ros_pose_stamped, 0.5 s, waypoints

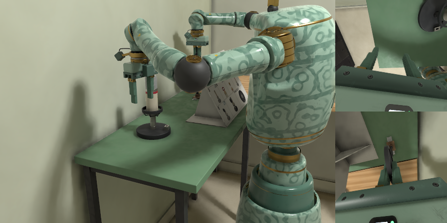R 437 -453 219, 0 -1 -100, 98 -21 0, 7. L 487 291 222, 1 0 -100, -47 -88 -1, 62. Base. Camera 124 1265 528, 26 -91 -33, -96 -26 -3
right_pose: {position: {x: 0.4371, y: -0.4533, z: 0.2186}, orientation: {x: 0.777, y: 0.629, z: -0.002, w: 0.002}}
right_gripper: {position: 0.0070}
left_pose: {position: {x: 0.4870, y: 0.2908, z: 0.2215}, orientation: {x: -0.971, y: 0.241, z: -0.002, w: 0.003}}
left_gripper: {position: 0.0617}
base: {forward: 0.0000, left: 0.0000, turn_left: 0.000}

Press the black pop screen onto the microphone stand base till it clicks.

right_pose: {position: {x: 0.4370, y: -0.4363, z: 0.2565}, orientation: {x: 0.775, y: 0.633, z: -0.002, w: 0.002}}
right_gripper: {position: 0.0000}
left_pose: {position: {x: 0.4871, y: 0.2909, z: 0.2218}, orientation: {x: -0.971, y: 0.241, z: -0.003, w: 0.003}}
base: {forward: -0.0001, left: -0.0001, turn_left: 0.000}
